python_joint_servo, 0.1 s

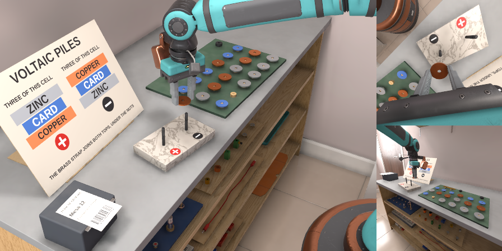R joints -34 5 101 0 74 42, 595 357 113, 0 -1 -100, 14 99 -1, 40. Camera -182 1039 775, 60 -54 -59, -67 -75 1
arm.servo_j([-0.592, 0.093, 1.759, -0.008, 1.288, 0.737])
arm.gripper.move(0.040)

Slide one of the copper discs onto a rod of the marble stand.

arm.servo_j([-0.691, 0.159, 1.681, 0.001, 1.298, 0.834])
arm.gripper.move(0.030)
